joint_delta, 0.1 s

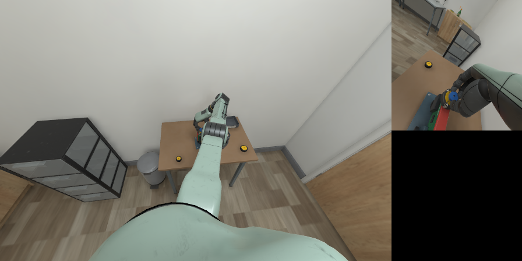R joints 40 65 22 35 -94 -102, 672 -352 170, -1 -2 -100, 46 89 -3, 16, tips 18 38 148, 32 76 151, 7 70 149, -14 51 68. Torso joints 633. Base. Head -26 48. Camera 103 -34 862, 61 -29 -74, -43 -90 0

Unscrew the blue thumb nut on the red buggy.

R502488524499486510485t503503499i498492498m501498499r500499502 B500500500
